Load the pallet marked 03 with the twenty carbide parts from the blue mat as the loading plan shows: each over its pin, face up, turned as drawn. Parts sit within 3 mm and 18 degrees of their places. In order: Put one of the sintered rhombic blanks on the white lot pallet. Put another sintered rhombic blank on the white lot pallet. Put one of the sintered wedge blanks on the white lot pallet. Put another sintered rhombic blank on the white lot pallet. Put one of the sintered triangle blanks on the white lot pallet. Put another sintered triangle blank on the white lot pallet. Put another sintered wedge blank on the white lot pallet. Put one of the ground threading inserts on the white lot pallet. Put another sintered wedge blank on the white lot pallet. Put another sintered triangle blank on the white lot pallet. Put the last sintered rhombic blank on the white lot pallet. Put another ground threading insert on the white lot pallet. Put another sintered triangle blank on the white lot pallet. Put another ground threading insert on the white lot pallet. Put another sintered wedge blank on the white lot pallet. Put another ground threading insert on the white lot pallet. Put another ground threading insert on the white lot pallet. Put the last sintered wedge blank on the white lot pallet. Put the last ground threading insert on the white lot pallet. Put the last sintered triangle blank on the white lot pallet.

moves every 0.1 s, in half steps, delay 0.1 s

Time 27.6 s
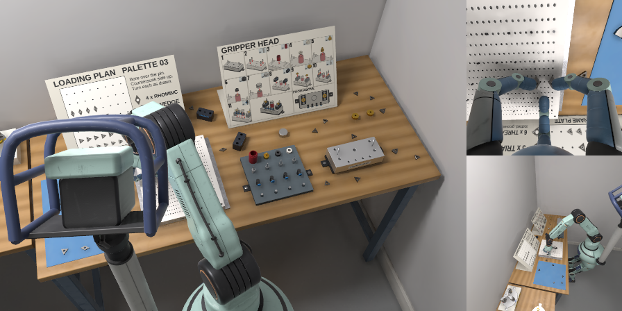C556 R425844457500600500404500530029t500478632i519511632m480511633e461719409

R418496416500530500500
R410506408500534502500
R416518414498532502500
R439532437498524502500
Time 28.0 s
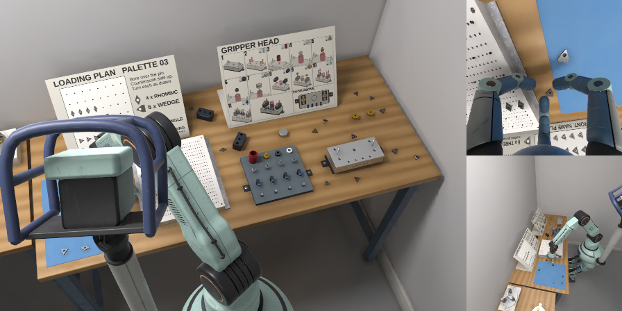C556 R408844438500600500414500551030t500477632i520511632m480512633e454717401

R464538462500514502500
R485532483
R496522496498502500500
R500512500
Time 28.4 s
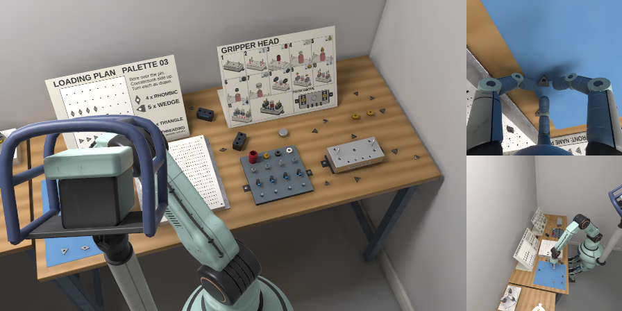C556 R401851431500600500419500559030t500477632i520511632m480512633e446722400

R500506500
R500504500
hold
hold
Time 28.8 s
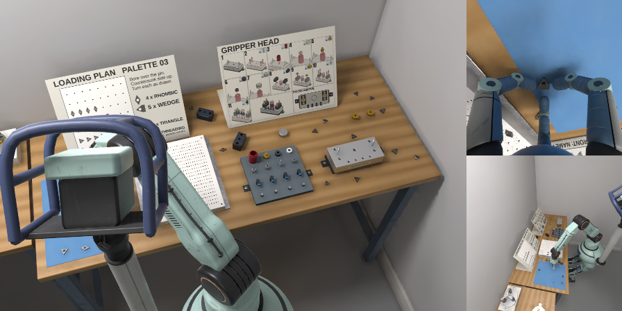C556 R401852431500600500419500559030t500477632i520511632m480512633e445722400

hold
R502508502500502500500t500506500i496498500m504497500
R502516502
R502518502500502500500i496498500m505498500
R500514502t500503500i496498500m505498500
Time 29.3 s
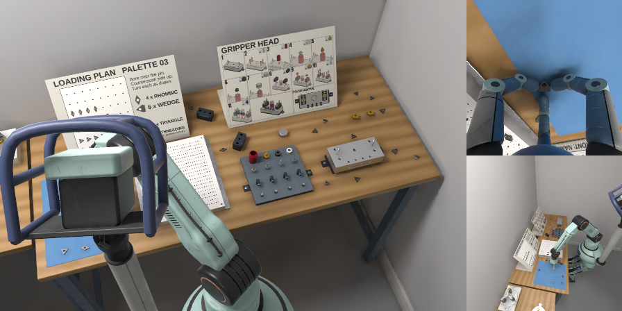C556 R401855431500600500420501559022t500482632i517510632m483509633e445723401

Rt500503500i496498500m505498500
Rt500503500i496498500m504498500
R500504498t500504500i496498500m504498500
Rt500501500i500500501m504498500
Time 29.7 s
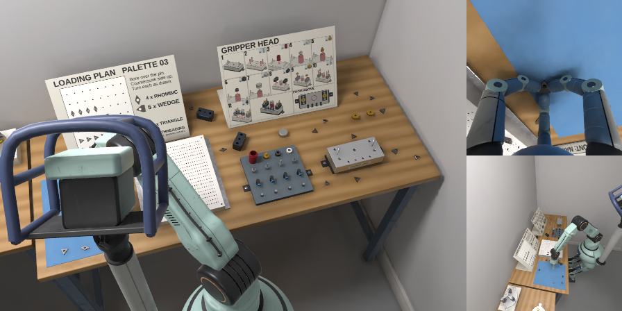C556 R401855432500600500420500560013t500486632i512508633m488507633e444724401

Rt500499500i500499500m501500500
Rt500501499i497498498m503498498
Rt500503498i495497497m504498497
hold
Rm504498498
R500500500
R500498500
R500496500
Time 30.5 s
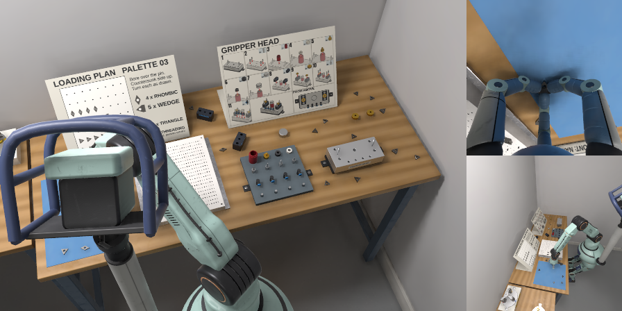C556 R401855432500600500420500560011t500486632i512507632m488507632e444724401

R500496500
R500490500i496497497m505497497
R502482500500502500500t500503498i495497497m505497496
R512476507500514500500t500504498
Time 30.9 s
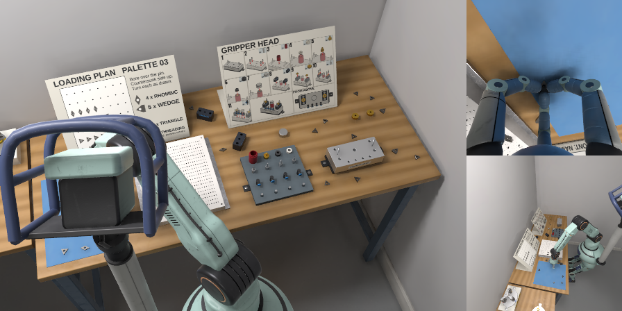C556 R401854432500600500420500560011t500486632i512507632m489506632e445723401

R523472515500530500500
R541470526500552500500
R554472535500572500500
R562474541500582500500
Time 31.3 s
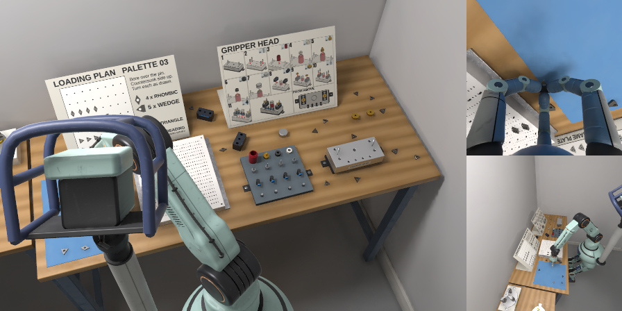C556 R408847436500600500441500581011t500486632i512507632m489506632e452718401

R566478541500586500500
R564484541500584500500
R558490539500578500500
R543500528500558500500
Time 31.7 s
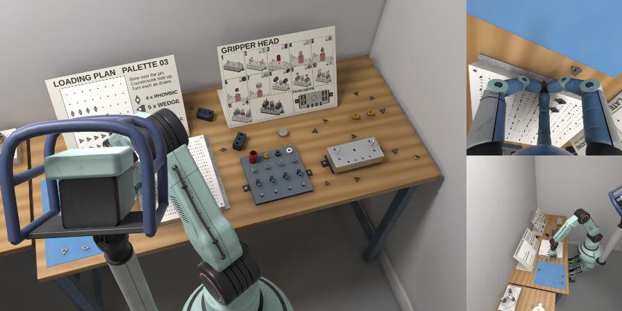C556 R420844444499600500494500600011t500486632i512507632m489506632e459715402

R527510517500536498500
R512516507500516498500
R502514502
R500508500
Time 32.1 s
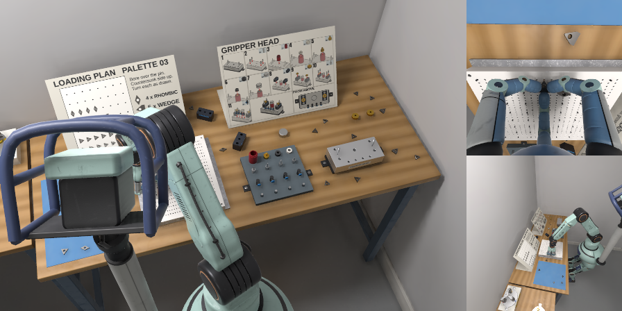C556 R427845448500600500525500597011t500486632i512507632m489506632e461716405

R500504500
R500502500500500500500
hold
hold
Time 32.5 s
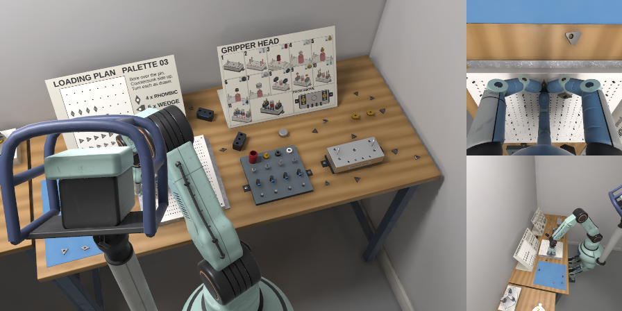C556 R427846448500600500525500597011t500486632i512507632m489506632e461717406

R500506498
R502510498
R502512498
R500510500
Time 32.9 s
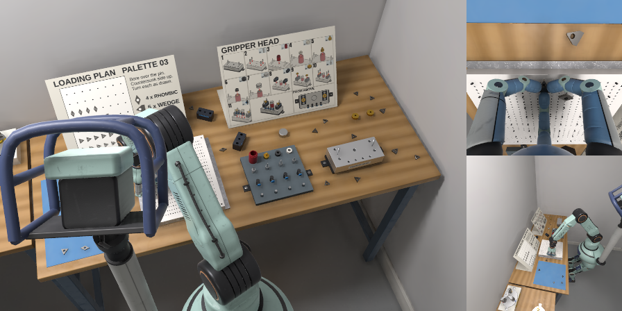C556 R427848448500600500525500597011t500486632i512507632m489506632e460717406

R500508500
hold
R500504500
hold
hold
R500500500
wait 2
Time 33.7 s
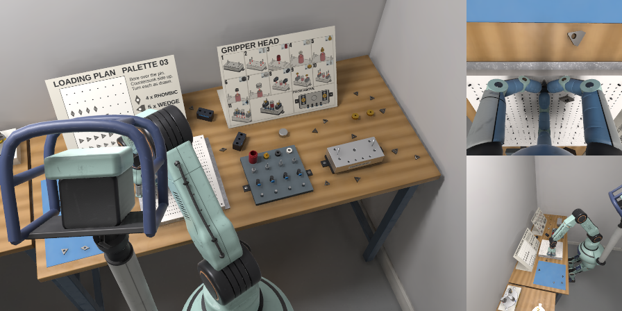C556 R427849448500600500525500597011t500486632i512507632m489507632e460718406

hold
Rt500502499i497498498m503497498
R500502500t500501500i499500500m501500500
R500504500t500498500i502501500m498501500
Rt500496500i504502500m496502500
Rt500491500i508504500m492504500
Rt500492500i508504500m492505500
Ri505503500m491505501
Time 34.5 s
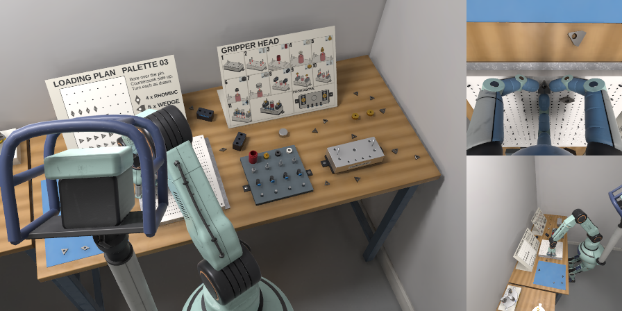C556 R427849448500600500525500597022t500480632i517510632m485508631e460718407

Rm493505502
R500500500t500500501m494504503
R500498500
R500494500m496503504
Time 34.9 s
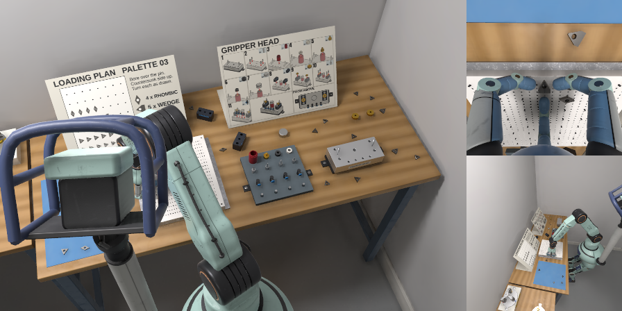C556 R427849448500600500525500597031t500477632i520512632m479512631e460718406

R500488500
R494482492m499500502
R477480473500504500500m503498499
R456482450500508500500
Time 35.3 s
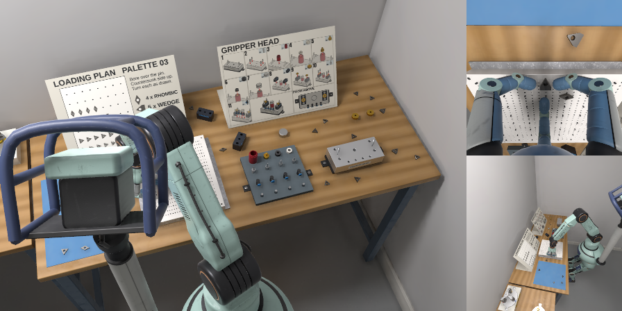C556 R426846446500600500525500597033t500477633i520512632m476514634e461716405

R433486427500510500500
R420492410500510500500m502499499
R414496404498512502500
R414498402498514502500
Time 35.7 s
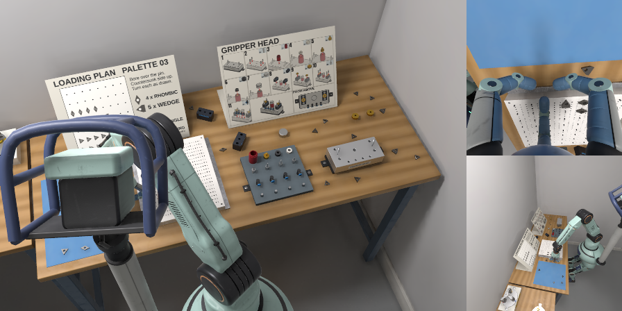C556 R411843430501600501532499595031t500477633i520512632m479512633e455714397

R416500404498512502500
R416506406498512502500
R416514406498512500500
R428522417498510500500
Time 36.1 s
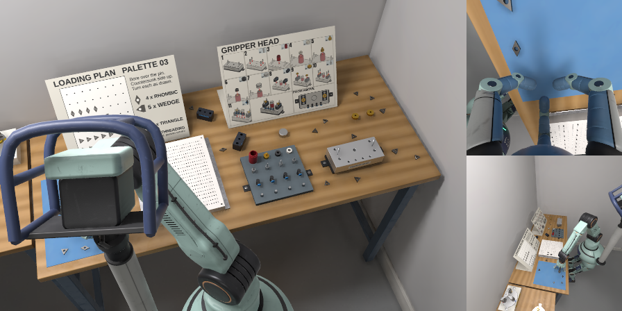C556 R393844408500600500541500591030t500477633i520512632m480512633e446714388

R449532442500508502500
R471536469
R489528487
R498518498
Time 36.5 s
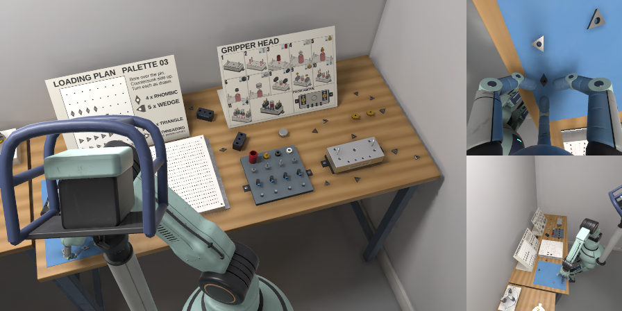C556 R383851397500600500546499589030t500477633i520512632m480512633e435720383

R502510500
R502506500
R500502500
hold
